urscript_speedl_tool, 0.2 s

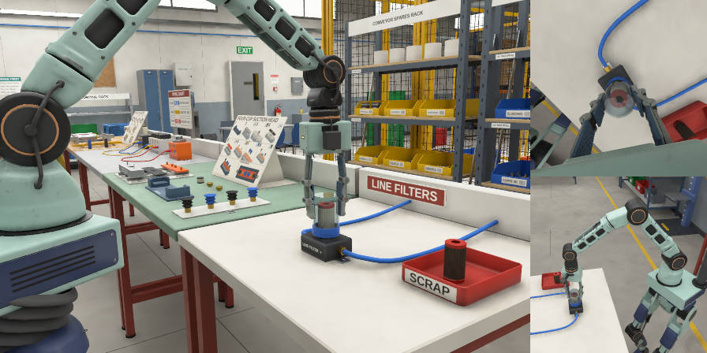R 122 234 888, 1 100 -1, 98 0 22, 54. Base. Camera 339, -1 18 98, 100 3 0

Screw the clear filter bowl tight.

speedl(in_tool([0.000, 0.000, 0.000, 0.02, 0.00, 1.93]), a=5)
rq_move(179)
set_base([0.000, 0.000, 0.00])
